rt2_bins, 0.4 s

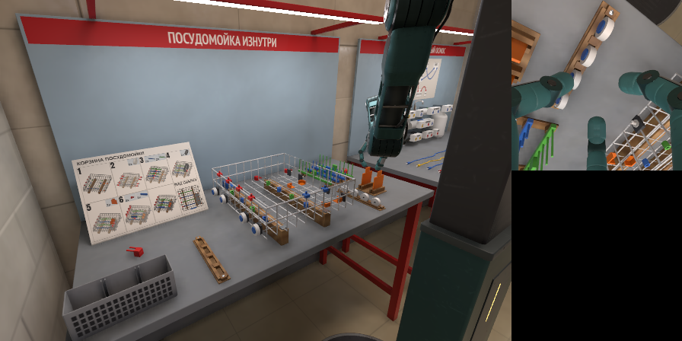R 318 -296 164, -5 23 -97, -3 97 23, 47, tips 0 -32 153, 27 16 153, -28 16 153. Base. Camera -265 596 505, 81 -47 -34, -51 -86 -4

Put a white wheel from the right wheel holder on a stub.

0 97 131 72 149 100 121 173 128 128 128 128 128 128 128 128 128 128 128 128
